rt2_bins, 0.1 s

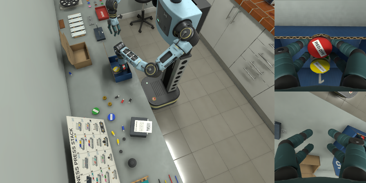R 410 -273 1018, 9 17 -98, -42 90 11, 30, tips 18 -23 131, 19 24 131, -19 23 131, -19 -23 131. L 433 2 894, 0 0 -100, 1 100 0, 43, tips 19 29 131, 19 -31 131, -19 -31 131, -19 29 131. Base. Camera 551 741 1883, -14 -43 -89, -94 34 -2

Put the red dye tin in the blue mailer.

0 138 135 133 134 123 151 229 128 122 131 128 138 133 128 138 133 128 117 133 140 126 139 128 128 128 106 128 128 128 128 128 128 128 128 128 128 128 128 128 128 128
